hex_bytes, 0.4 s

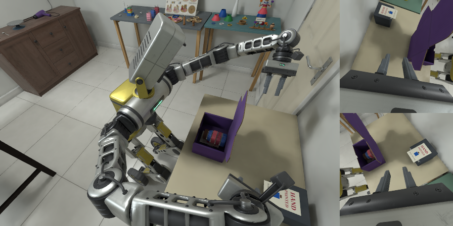R 188 451 114, 41 77 49, 76 0 -65, 34. L 402 451 481, -22 77 -60, -94 0 34, 34. Base. Camera 1502, -3 76 65, 100 5 0

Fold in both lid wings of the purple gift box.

805803801800800800AFF800800800800800800B005A37F0895
